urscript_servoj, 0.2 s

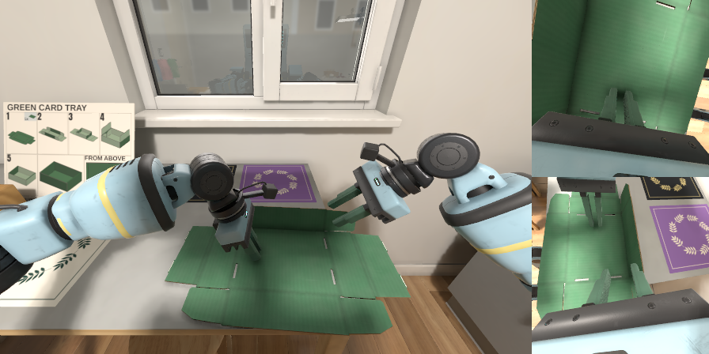R joints 95 37 -34 100 86 -90 -47, 583 -156 879, 19 63 -75, 97 1 25, 36. L joints 121 25 -82 92 95 -77 -27, 548 24 797, -2 -35 -94, -100 6 -1, 14. Torso joints 251. Base. Head 0 31. Camera 249 0 1174, 85 0 -52, 0 -100 0
servoj([1.6516, 0.6433, -0.5928, 1.7434, 1.5012, -1.5622, -0.8195]) # right
rq_move(171) # right
servoj([2.1178, 0.4351, -1.4371, 1.6072, 1.6522, -1.3488, -0.4787]) # left
rq_move(224) # left
set_torso([0.251])
set_base([0.000, 0.000, 0.0000])
set_head([-0.0010, 0.5492])

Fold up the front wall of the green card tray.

servoj([1.5432, 0.7412, -0.5071, 1.8498, 1.5303, -1.4833, -0.9387]) # right
servoj([2.1035, 0.4307, -1.4495, 1.6008, 1.6403, -1.3396, -0.4813]) # left
set_base([0.000, 0.000, -0.0001])
